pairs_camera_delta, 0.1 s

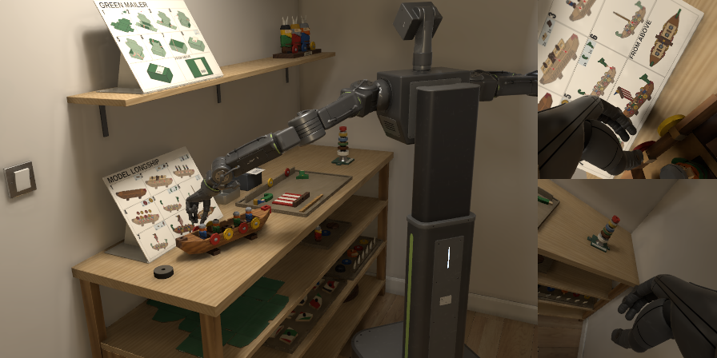R 753 -261 2294, 4 95 31, -53 -24 81, 19, tips 12 24 105, 20 55 105, 5 55 105, -9 34 56, -18 33 50. L -231 137 1715, -10 99 6, 77 12 -63, 19, tips 13 -24 104, 19 -55 106, 5 -55 105, -8 -34 55, -18 -33 49. Base. Camera 1574, -4 -95 -30

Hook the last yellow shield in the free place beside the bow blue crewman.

R: position x=+0 y=+0 z=+0 rotation rx=-0.1 ry=+0.0 rz=+0.0 grip=+1 thumb thumb_x=+0 thumb_y=+0 thumb_z=-1 ring ring_x=+0 ring_y=+0 ring_z=-1 little little_x=-1 little_y=+0 little_z=-1 | L: position x=+17 y=-35 z=+30 rotation rx=-0.6 ry=+12.0 rz=+3.6 grip=+1 thumb thumb_x=+0 thumb_y=+0 thumb_z=+0 index index_x=+0 index_y=+0 index_z=+0 middle middle_x=+0 middle_y=+0 middle_z=+0 ring ring_x=+0 ring_y=+0 ring_z=-1 little little_x=+0 little_y=+0 little_z=+0 | base forward=+0 left=+0 turn_left=+0.0
